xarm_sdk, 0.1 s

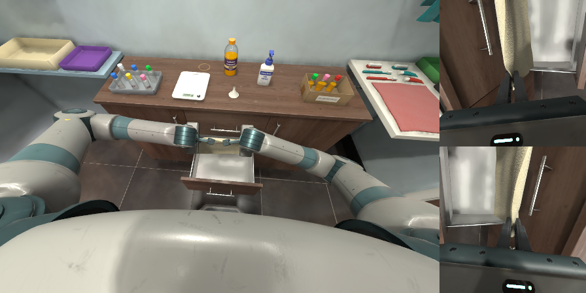R 523 -82 699, 50 0 -86, 86 1 50, 10. L 521 143 698, 50 0 -87, -87 -2 -50, 8. Base. Head 4 60. Camera 121 5 1341, 50 4 -87, 7 -100 0
right.set_servo_cartesian([523.5, -81.7, 699.0, 149.7, 0.0, 90.5])
right.set_gripper_position(65)
left.set_servo_cartesian([520.8, 143.2, 698.4, -150.0, -0.2, -89.0])
left.set_gripper_position(52)
base.move(0.0, 0.0, 0.0)
head.move(4.1, 60.0)

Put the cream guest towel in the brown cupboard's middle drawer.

right.set_servo_cartesian([523.2, -81.5, 671.2, 149.7, -0.1, 90.2])
right.set_gripper_position(39)
left.set_servo_cartesian([520.6, 143.4, 670.4, -150.0, -0.1, -89.2])
left.set_gripper_position(29)
